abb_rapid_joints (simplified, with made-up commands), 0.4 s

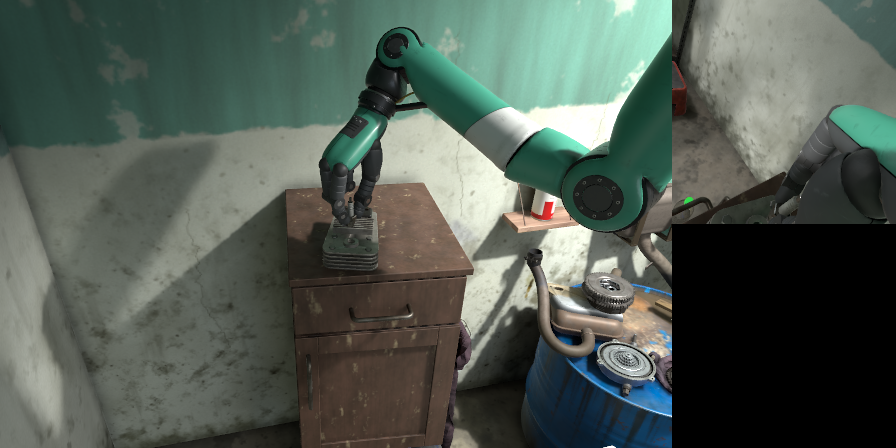R joints -31 10 103 38 -105 -72, 409 344 888, 1 0 -100, -44 90 0, 1, tips 21 42 152, 24 73 154, 9 55 79. Camera -307 542 1297, 84 -20 -50, -24 -97 0
MoveAbsJ [-31.0,10.3,103.0,38.2,-105.1,-72.4], v10, fine, tool0;
g_MoveTo 1.5;
Set_thumb [21.3,42.5,152.0];
Set_index [24.1,73.5,153.6];
Set_middle [8.9,55.3,78.9];

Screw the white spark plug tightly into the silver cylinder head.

MoveAbsJ [-31.0,10.7,102.4,38.5,-105.8,-72.3], v10, fine, tool0;
g_MoveTo 0.0;
Set_thumb [25.8,72.5,139.3];
Set_index [30.0,43.0,139.7];
Set_middle [8.9,55.3,78.8];
